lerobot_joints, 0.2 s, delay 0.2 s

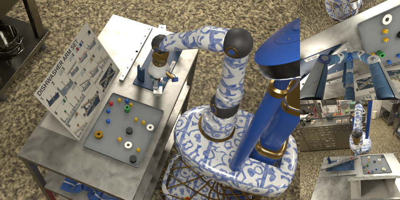R joints 42 -2 31 130 2 52 -49, 358 -52 118, 0 1 -100, 80 60 1, 12, tips 0 -14 146, 12 7 146, -13 7 146. Torso joints 524. Base. Camera 82 837 1360, 18 -53 -83, -93 -37 3
{"j1.pos": 41.7, "j2.pos": -2.0, "j3.pos": 30.7, "j4.pos": 130.0, "j5.pos": 2.2, "j6.pos": 51.8, "j7.pos": -49.5, "grip.pos": 8, "thumb_x.pos": 0.0, "thumb_y.pos": -14.3, "thumb_z.pos": 145.9, "index_x.pos": 11.5, "index_y.pos": 6.5, "index_z.pos": 146.3, "middle_x.pos": -12.8, "middle_y.pos": 6.7, "middle_z.pos": 146.0, "t1.pos": 523.9, "forward.pos": 0.0, "left.pos": 0.0, "turn_left.pos": 0.0}

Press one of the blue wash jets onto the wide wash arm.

{"j1.pos": 46.3, "j2.pos": 6.0, "j3.pos": 24.2, "j4.pos": 120.3, "j5.pos": -2.5, "j6.pos": 54.3, "j7.pos": -43.1, "grip.pos": 0, "thumb_x.pos": 0.0, "thumb_y.pos": 0.2, "thumb_z.pos": 138.3, "index_x.pos": -7.1, "index_y.pos": -3.7, "index_z.pos": 134.0, "middle_x.pos": 6.9, "middle_y.pos": -3.7, "middle_z.pos": 133.6, "t1.pos": 523.9, "forward.pos": 0.2, "left.pos": -0.3, "turn_left.pos": 0.0}
